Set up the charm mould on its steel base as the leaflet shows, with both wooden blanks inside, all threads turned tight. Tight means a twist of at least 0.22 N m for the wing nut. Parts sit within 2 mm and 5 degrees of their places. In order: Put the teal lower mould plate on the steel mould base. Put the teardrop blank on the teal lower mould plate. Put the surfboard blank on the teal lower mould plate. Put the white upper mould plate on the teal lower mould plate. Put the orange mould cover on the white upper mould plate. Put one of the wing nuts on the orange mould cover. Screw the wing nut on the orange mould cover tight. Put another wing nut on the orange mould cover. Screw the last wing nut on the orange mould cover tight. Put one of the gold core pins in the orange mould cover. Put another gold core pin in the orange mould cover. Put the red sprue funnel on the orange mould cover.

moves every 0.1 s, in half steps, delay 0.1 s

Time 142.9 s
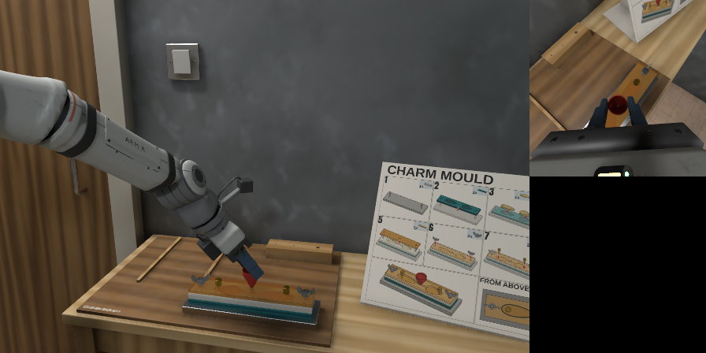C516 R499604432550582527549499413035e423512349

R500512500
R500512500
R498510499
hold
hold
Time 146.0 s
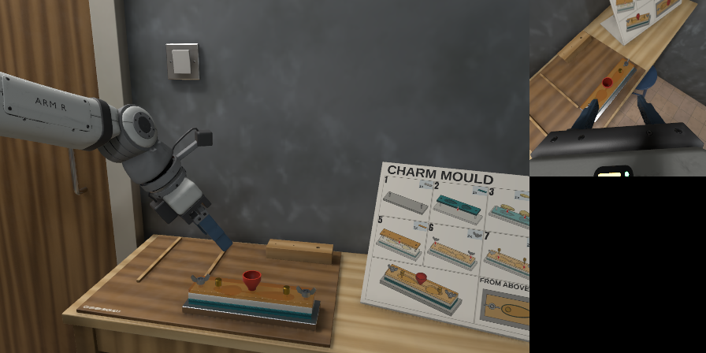C516 R484579415551582527549498413070e406510323

R500500500
hold
hold
hold
hold
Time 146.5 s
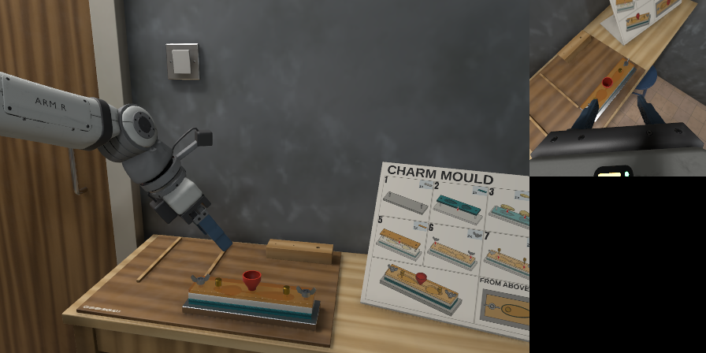C516 R484579415551582527549498413070e406510323

hold
hold
hold
hold
hold
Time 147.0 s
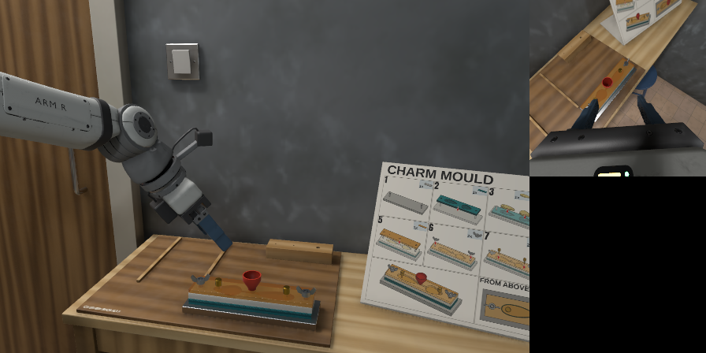C516 R484579415551582527549498413070e406510323

done
